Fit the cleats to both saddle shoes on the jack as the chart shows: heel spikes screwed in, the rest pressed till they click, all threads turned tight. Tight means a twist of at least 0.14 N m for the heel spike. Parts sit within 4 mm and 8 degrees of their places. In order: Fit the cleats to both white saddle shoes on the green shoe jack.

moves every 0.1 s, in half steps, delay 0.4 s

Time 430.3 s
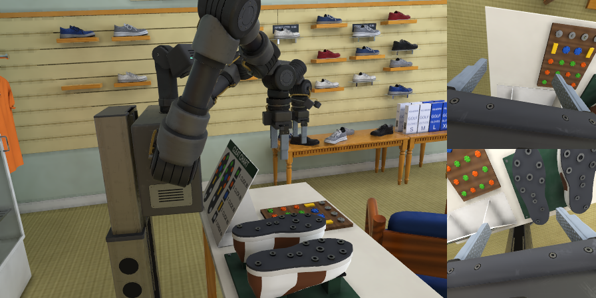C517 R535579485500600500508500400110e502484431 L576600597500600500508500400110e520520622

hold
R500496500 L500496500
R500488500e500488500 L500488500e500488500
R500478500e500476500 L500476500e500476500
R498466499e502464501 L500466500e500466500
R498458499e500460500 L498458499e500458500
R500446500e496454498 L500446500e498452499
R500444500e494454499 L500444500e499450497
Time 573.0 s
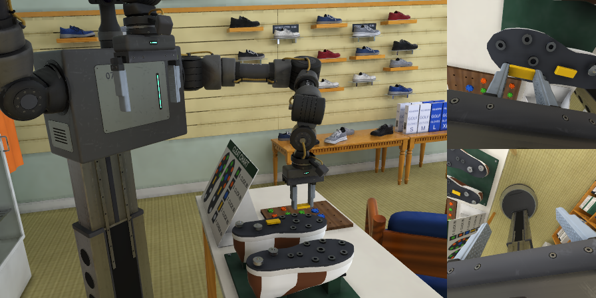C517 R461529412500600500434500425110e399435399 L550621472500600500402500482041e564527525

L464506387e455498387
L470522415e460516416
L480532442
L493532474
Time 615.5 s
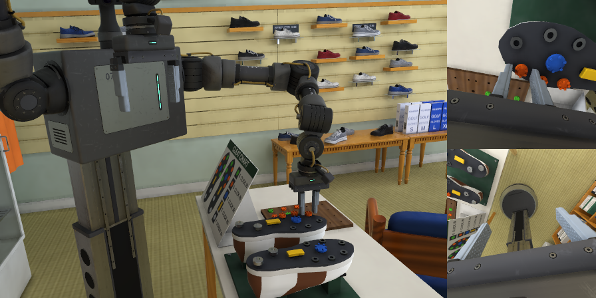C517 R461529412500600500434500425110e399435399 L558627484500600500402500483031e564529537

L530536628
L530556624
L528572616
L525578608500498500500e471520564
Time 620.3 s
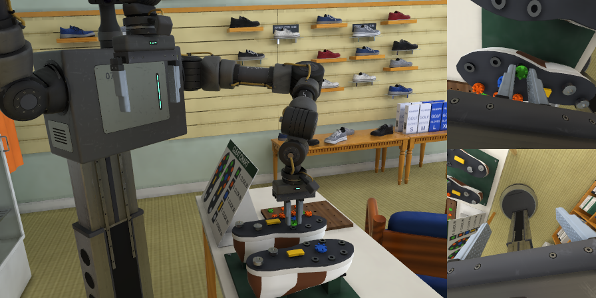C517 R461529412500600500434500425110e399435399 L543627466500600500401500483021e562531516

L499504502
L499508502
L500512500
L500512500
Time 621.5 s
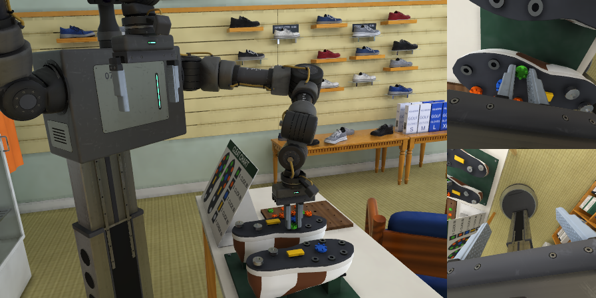C517 R461529412500600500434500425110e399435399 L543630466501600500401501483021e562533516

L499500502
hold
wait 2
L500500500
L501498498
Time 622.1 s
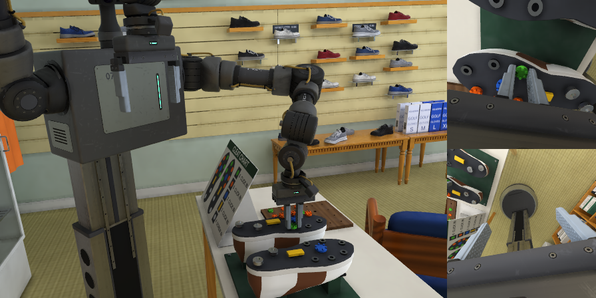C517 R461529412500600500434500425110e399435399 L543630466501600500401501483021e562533516

L500486500
L502470505
L508458529
L515456558502498501500
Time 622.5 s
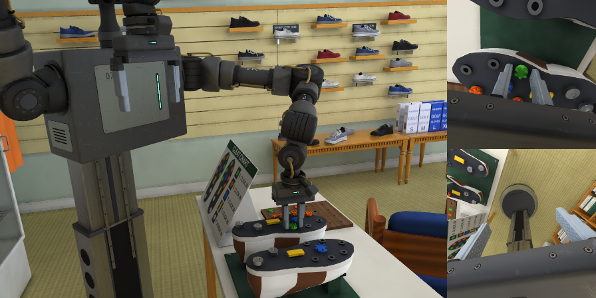C517 R461529412500600500434500425110e399435399 L542630466501600500401501483031e562533516

L524470587e510470589
L534488608e505478611
L537500616
L535508615499498502500
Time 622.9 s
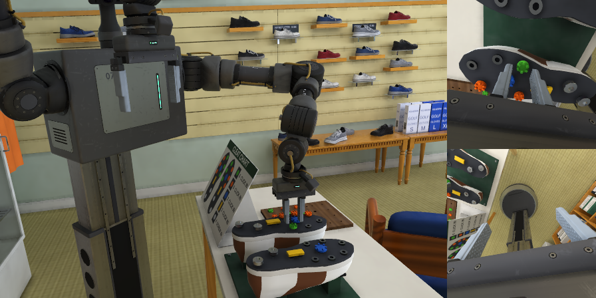C517 R461529412500600500434500425110e399435399 L543624469501600500401501483031e563528522

L532526611
L530548603
L527570591
L524586580
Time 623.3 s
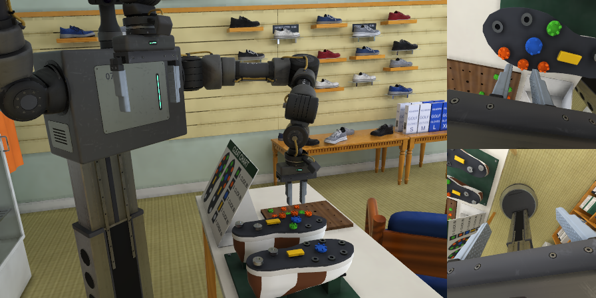C517 R461529412500600500434500425110e399435399 L550621491500600500402500482031e563525547

L519598567501498498500e485534533
L514602550
L509590530
L503572511
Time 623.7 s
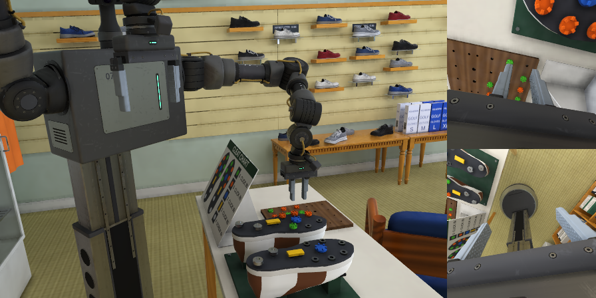C517 R461529412500600500434500425110e399435399 L556632511499600500402499482031e558532564

L500544500
L499524497
L500510500
hold
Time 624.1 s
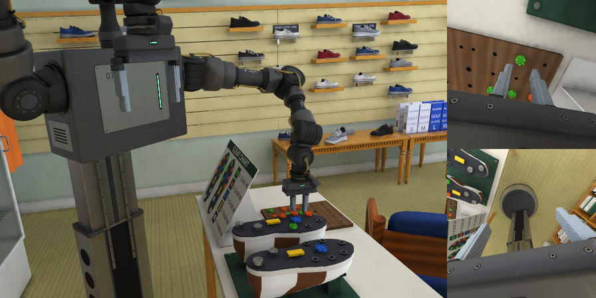C517 R461529412500600500434500425110e399435399 L559652521500600501402500481031e557540564

hold
hold
hold
L500512500
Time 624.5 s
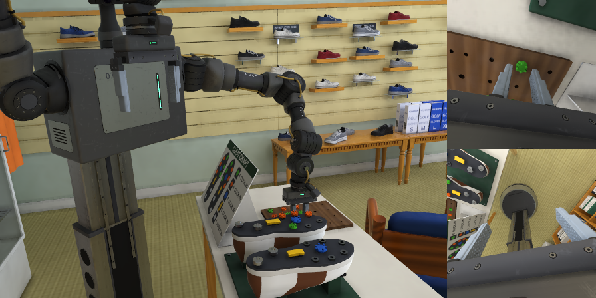C517 R461529412500600500434500425110e399435399 L559657521500600500402500481031e557542563

L500524500
L500526500
L500518500500500500469
L500510500
hold
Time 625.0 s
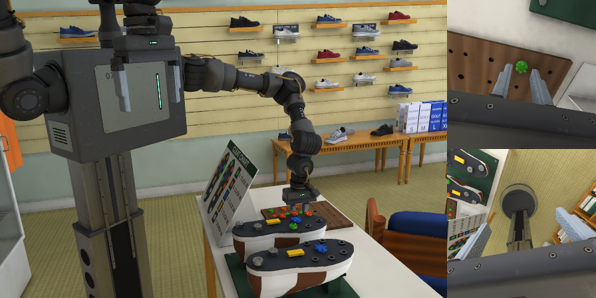C517 R461529412500600500434500425110e399435399 L559658521500600500402500481031e557543562

hold
L500498500
L500486500
L500468500
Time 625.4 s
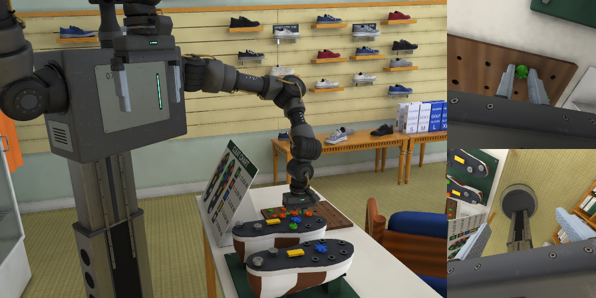C517 R461529412500600500434500425110e399435399 L559661521500600500402500481021e557545561

L498444495
L498422487e505454516
L496404473e508448506
L495396457500502500500e511448492
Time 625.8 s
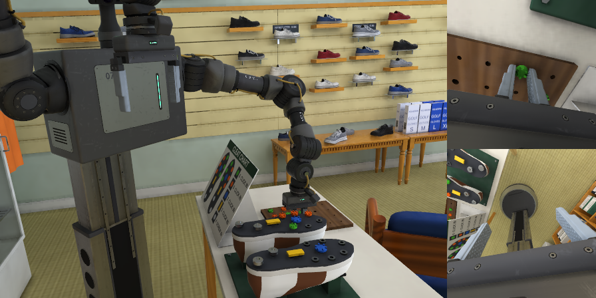C517 R461529412500600500434500425110e399435399 L559660521500600500402500481021e557543562

L495396441
L493404431
L492418415
L492436403502502501500
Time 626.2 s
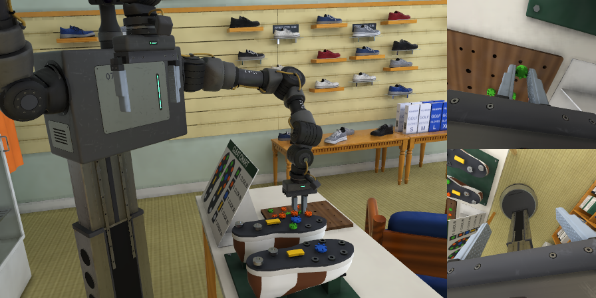C517 R461529412500600500434500425110e399435399 L559643517501600500402501481021e558533564

L489460391
L489480382
L489498379e509500378
L489508384e501504381
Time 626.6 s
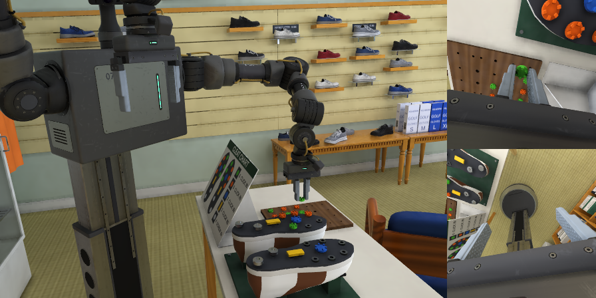C517 R461529412500600500434500425110e399435399 L557624502501600499402501482021e562526553

L491522409e495512405
L493532440
L497530471
L499520493
